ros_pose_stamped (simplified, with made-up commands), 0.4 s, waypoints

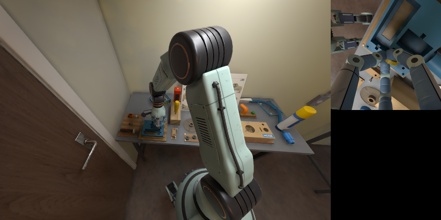R 385 52 78, -28 15 -95, 84 -43 -32, 2, tips 0 -6 145, 7 4 147, -13 6 146. Base. Camera 40 176 690, 56 -28 -78, -45 -89 0
pose: {position: {x: 0.3847, y: 0.0520, z: 0.0782}, orientation: {x: -0.843, y: -0.514, z: 0.080, w: 0.138}}
gripper: {position: 0.0022}
thumb: {thumb_x: 0.0000, thumb_y: -0.0055, thumb_z: 0.1452}
index: {index_x: 0.0067, index_y: 0.0036, index_z: 0.1466}
middle: {middle_x: -0.0128, middle_y: 0.0060, middle_z: 0.1458}
base: {forward: 0.0000, left: 0.0000, turn_left: 0.000}

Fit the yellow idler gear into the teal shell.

pose: {position: {x: 0.3798, y: 0.0499, z: 0.0780}, orientation: {x: -0.878, y: -0.444, z: 0.077, w: 0.159}}
gripper: {position: 0.0000}
thumb: {thumb_x: 0.0000, thumb_y: -0.0028, thumb_z: 0.1435}
index: {index_x: -0.0011, index_y: -0.0002, index_z: 0.1423}
middle: {middle_x: -0.0053, middle_y: 0.0030, middle_z: 0.1426}
base: {forward: -0.0004, left: 0.0002, turn_left: 0.000}
